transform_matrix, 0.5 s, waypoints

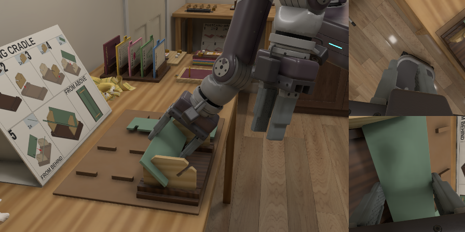R 463 -13 73, 55 -23 -80, 75 -30 60, 71. L 325 199 203, 22 12 -97, 31 -95 -5, 30. Base. Camera 567 754 487, -14 -90 -41, -99 15 0
right matrix: 0.373 0.747 0.550 0.463 0.928 -0.296 -0.227 -0.013 -0.007 0.595 -0.803 0.073; gripper: 0.071
left matrix: 0.924 0.313 0.220 0.325 0.293 -0.949 0.120 0.199 0.246 -0.046 -0.968 0.203; gripper: 0.030
base: 0.000 0.000 0.000

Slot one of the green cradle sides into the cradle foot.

right matrix: 0.375 0.746 0.551 0.462 0.927 -0.297 -0.228 -0.013 -0.006 0.596 -0.803 0.072; gripper: 0.085
left matrix: 0.924 0.313 0.219 0.325 0.293 -0.949 0.120 0.199 0.246 -0.047 -0.968 0.203
